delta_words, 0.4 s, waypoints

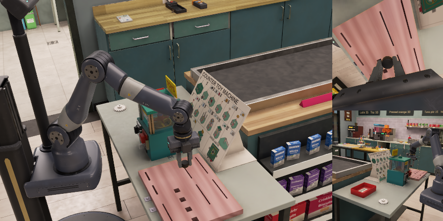R 7 907 1177, 0 100 0, 97 0 25, 28. Base. Camera 1805, -4 50 87, 100 7 0

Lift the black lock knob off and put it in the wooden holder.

R right 5 down 69 near 16 cw 5 close 10 B500500500
